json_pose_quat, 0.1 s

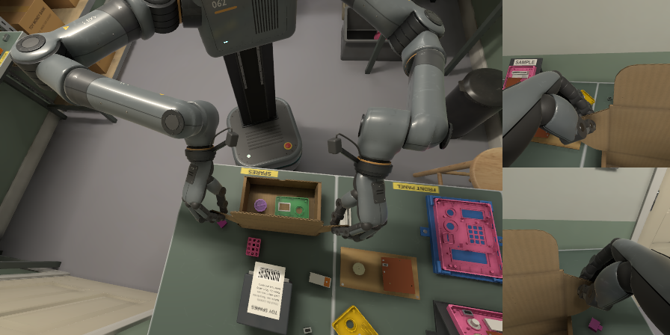R 609 -185 975, 48 27 -84, 65 -75 13, 0, tips 17 41 122, 24 54 123, 6 58 124, -14 60 121. L 703 61 978, 18 -51 -84, -98 -12 -13, 0, tips 16 -37 123, 24 -50 123, 6 -53 125, -14 -57 120. Base. Camera 743 -70 1523, -38 -4 -92, 22 97 -13
{"right": {"position": [0.609, -0.185, 0.975], "rotation": [0.040, -0.892, -0.349, -0.283], "gripper": 0.000, "thumb": [0.017, 0.041, 0.122], "index": [0.024, 0.054, 0.123], "middle": [0.006, 0.058, 0.124], "ring": [-0.014, 0.060, 0.121]}, "left": {"position": [0.703, 0.061, 0.978], "rotation": [0.135, 0.707, -0.647, 0.249], "gripper": 0.000, "thumb": [0.016, -0.037, 0.123], "index": [0.024, -0.050, 0.123], "middle": [0.006, -0.053, 0.125], "ring": [-0.014, -0.057, 0.120]}, "base": [0.000, 0.000, 0.000]}

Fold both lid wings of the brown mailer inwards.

{"right": {"position": [0.604, -0.180, 0.976], "rotation": [0.045, -0.912, -0.274, -0.301], "thumb": [0.019, 0.054, 0.116], "index": [0.023, 0.047, 0.120], "middle": [0.006, 0.054, 0.121], "ring": [-0.014, 0.056, 0.120]}, "left": {"position": [0.696, 0.061, 0.978], "rotation": [0.149, 0.753, -0.583, 0.267], "thumb": [0.019, -0.054, 0.116], "index": [0.023, -0.041, 0.119], "middle": [0.006, -0.045, 0.121]}}
